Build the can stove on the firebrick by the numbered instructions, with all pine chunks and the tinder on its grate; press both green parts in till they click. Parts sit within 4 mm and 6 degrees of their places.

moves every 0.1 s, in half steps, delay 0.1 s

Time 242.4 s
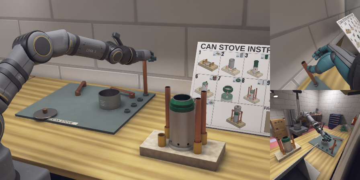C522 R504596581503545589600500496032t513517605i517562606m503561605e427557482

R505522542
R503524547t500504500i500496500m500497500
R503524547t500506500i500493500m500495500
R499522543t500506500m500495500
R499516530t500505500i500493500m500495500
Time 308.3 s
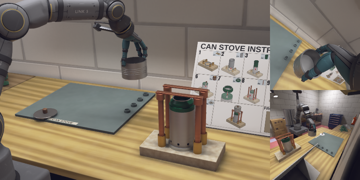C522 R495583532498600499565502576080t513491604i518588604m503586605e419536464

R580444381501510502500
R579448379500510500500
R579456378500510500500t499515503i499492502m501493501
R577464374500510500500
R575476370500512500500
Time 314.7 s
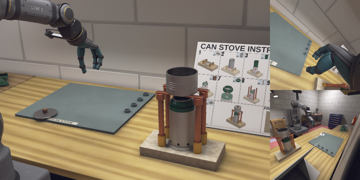C522 R456586524500600500564500577035t513515605i517561605m503563605e405524435

R381564575501492502500t499498500
R383570574500492500500
R386576573500492500500
R390580571500490500500
R391586568e476522578
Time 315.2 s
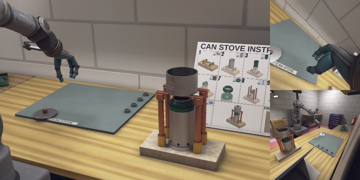C522 R433599539500600500560501580036t512515604i518564605m503563605e404525444

R394590567500492500500e467528583
R399592562502492499500
R408590558502492499500
R427578546503492501500
R449562532
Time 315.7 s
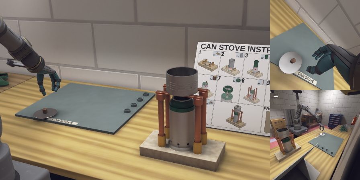C522 R412616552500600500555500583036t512515604i518564605m503563605e398531460

R471538518501496502500
R488520508
hold
hold
hold
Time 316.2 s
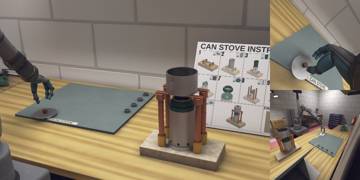C522 R405624556500600500553500585036t512515604i518564605m503563605e395535466

hold
hold
hold
hold
R504498498
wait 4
R502514499
R502528499499500498500
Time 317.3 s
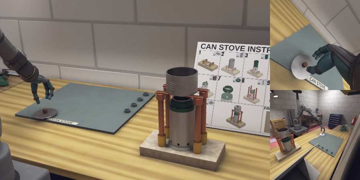C522 R406624556499600500553500585036t512515604i518564605m503563605e395535466

R502544499
R502548499t500503500i500497500m500498500
R502548499t500505500i500495500m500495500
R502542499t500505500i500495500
R502528499t500505500i500495500m500495500
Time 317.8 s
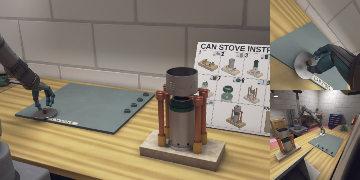C522 R406632556500600500553500585030t512518604i518560605m503560605e393537469

R502516499t500504500i500495500m500495500
Rt500504500i500495500m500495500
Rt500504500i500495500m500495500
Rt500504500i500495500m500495500
Rt500504500i500494500m500495500
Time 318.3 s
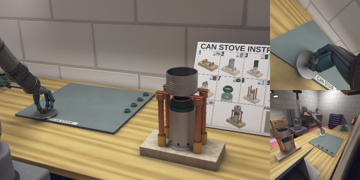C522 R406635556500600500553500585016t513524604i518553606m503553605e391539471

Rt500499500i500499500m500495500
Rt500499500m500495500
Rt500502499i500497499m500500499
Rt501509498i500493498m500500499
Rt501513497i500491498m500499499
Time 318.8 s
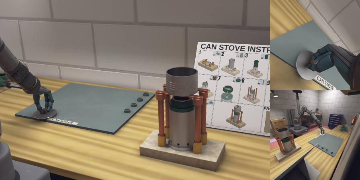C522 R406635556500600500553500585014t512523605i518550606m503549605e391539471

R502496499i499493498
R502486499m500497499
R502474499i499492497
R502456499
R502444499
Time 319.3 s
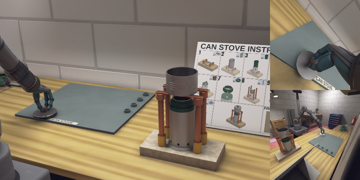C522 R406633556500600500553500585011t512525604i518550606m503549605e392538470

R503444501
R502452499
R502470499
R500482500
hold
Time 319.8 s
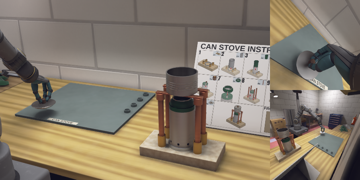C522 R406624556500600500553500585011t512525604i518550606m503549605e394535466

hold
hold
hold
R515484495
R530466488500502500500
R555440476498504501500
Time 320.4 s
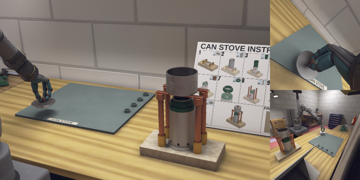C522 R406623555500600500553500585011t512525604i518550606m503549605e395534466

R575420466498506501500
R594408459496508502500
R603404452498508501500
R609404450496508502500
R612406446498508501500
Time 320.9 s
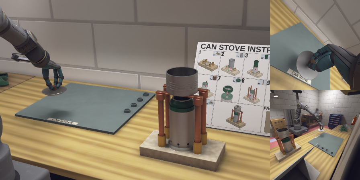C522 R421607549500600499557501582011t512525604i518550606m503549605e401529456

R613408445498508501500t503512497i499491497
R617412443498508501500t503514496i499490496m501496498
R620418440498508501500t503512497i499491497m500497499
R621424437498508501500t502513496i499490496
R623430432498508501500t502512497i500491497m500497499
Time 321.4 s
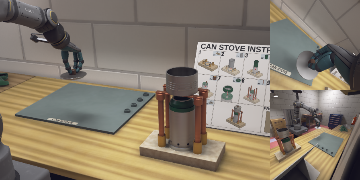C522 R443590538499600498561503579011t513525605i517550606m503548605e405525445

R623434429498508501500t502511497
R624442426500508500500t502510497i500492497m501498499
R625446424500508500500t502512497i499491497
R624450422500508500500t502513496i499490496
R625452419499508498500t502514495i499489496m500497498
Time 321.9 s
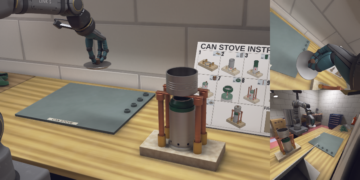C522 R467578524498600497565503576011t513525605i518550606m504549605e407525440

R624454416499508498500m500496498
R623456414501508497500t502514496
R623458414502508499500
R624462411504510498500
R623468409504510498500
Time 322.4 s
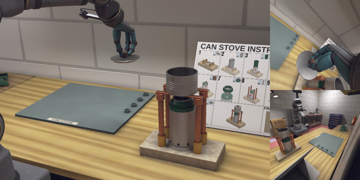C522 R491570508498600498569503572011t513525604i519549606m504548605e412525441

R622476408503510496500
R621482406501510497500
R621490406501508497500
R618498405503508496500
R610506411503508496500
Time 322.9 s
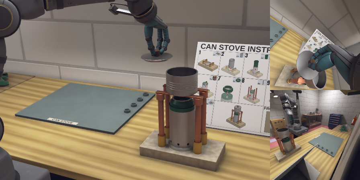C522 R514565490499600500573501568011t513525604i519549606m504548605e422529446

R586516430
R559524452501506497500
R532520474
R514512489t501510497i499492497m500498499
hold
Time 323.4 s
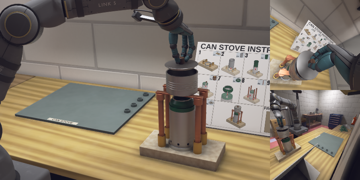C522 R528569479501600501576499565011t513525604i519549606m504548605e433534446

R502502499500500500500
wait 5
R499500503
hold
hold
hold
R498506501501500502500
R498512501
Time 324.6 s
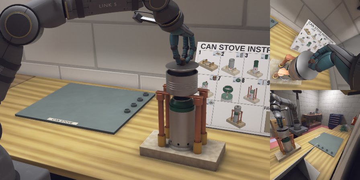C522 R528569479501600501576499565011t512525604i519550605m504549605e434534446

R498518501
R499518503501500502500
R499518503
R501516502t502508498i499494498m500499500
R500512500t501503499i500498499
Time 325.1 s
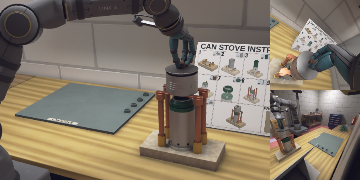C522 R528572479500600501576499565011t512525604i519550605m504549605e433534446

Rt500499500i500501500m500501500
Rt500499500i500501500m500501500
Rt500498500i500502500m500502500
R501500502t500498500i500502500m500503500
Rt500494500i500507500m500507500
